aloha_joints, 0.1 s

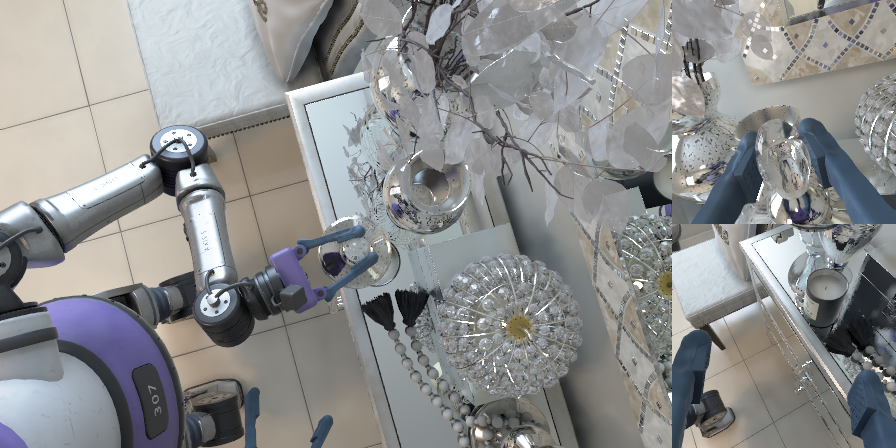R joints 58 31 -35 133 -106 89 36, 397 -55 303, 34 67 -66, 76 -61 -23, 100. L joints 56 22 -53 124 -18 -98 -124, 559 144 350, 98 19 -6, 19 -98 0, 24. Torso joints 235. Camera 516 115 1175, 2 8 -100, 96 -27 0
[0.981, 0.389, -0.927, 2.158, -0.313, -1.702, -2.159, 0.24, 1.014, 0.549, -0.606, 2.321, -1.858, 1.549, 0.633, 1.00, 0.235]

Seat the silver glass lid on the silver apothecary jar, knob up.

[1.063, 0.353, -0.889, 2.057, -0.290, -1.725, -2.190, 0.00, 1.014, 0.549, -0.606, 2.322, -1.858, 1.549, 0.634, 1.00, 0.235]
